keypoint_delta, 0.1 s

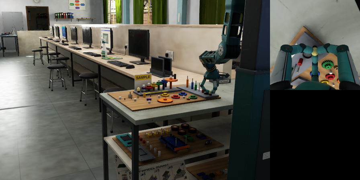R 477 432 1673, 0 100 0, -78 0 -62, 13, tips 0 -15 136, 12 7 135, -13 8 136. Base. Camera 1241, 0 24 97, 100 0 0

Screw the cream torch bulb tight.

R500500500494500483506500517t500509494i487493490m514492489 B500500500
